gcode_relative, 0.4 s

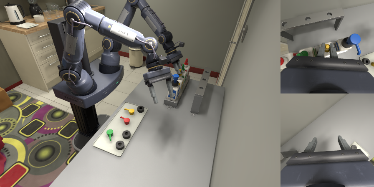R 611 -220 265, 50 -36 -79, -58 -81 0, 72. L 585 159 185, 58 -21 -79, -34 -94 0, 15. Base. Camera 766 -763 722, -35 71 -62, 90 44 0

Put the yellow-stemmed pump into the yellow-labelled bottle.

T2 G91 G1 X0.0 Y0.1 Z-7.6 A0.0 B0.0 C0.0 S0.0
